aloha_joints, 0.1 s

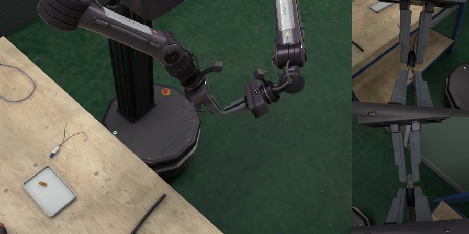R joints -39 132 22 132 -22 -15 -73, 481 -171 158, 53 28 -80, 68 -70 21, 12. L joints 94 0 -125 53 -10 69 -132, 510 -146 149, -51 -65 -57, -68 71 -20, 9. Torso joints 768. Camera 854 -784 1142, -37 42 -83, 72 69 3
[1.633, -0.002, -2.188, 0.928, -0.170, 1.207, -2.307, 0.08, -0.681, 2.303, 0.383, 2.299, -0.392, -0.266, -1.279, 0.11, 0.768]

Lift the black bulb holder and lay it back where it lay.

[1.632, -0.004, -2.185, 0.933, -0.170, 1.204, -2.305, 0.05, -0.683, 2.304, 0.384, 2.297, -0.389, -0.268, -1.280, 0.00, 0.768]
